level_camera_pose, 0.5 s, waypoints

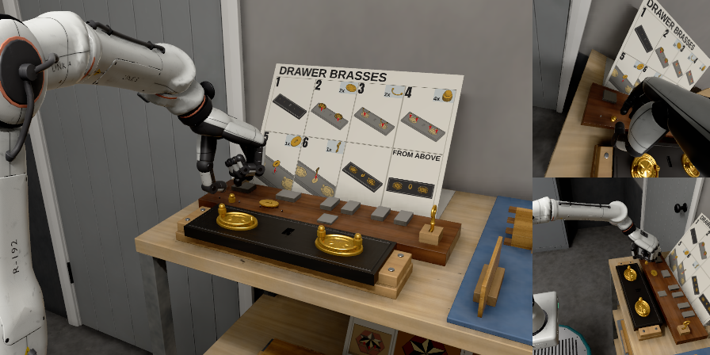R -84 414 985, 0 100 1, 77 -1 64, 8, tips 24 45 155, 25 88 156, 9 62 105, -14 57 94, -30 55 85. Base. Camera 471, -1 37 93, 100 3 0
R479604496500600501577499564008t500500500i500500500m500500500r500500500l500500500 B500500500

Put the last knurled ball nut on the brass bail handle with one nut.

R480609499500600500577500564008i499500500m499500500r500500499l500500499
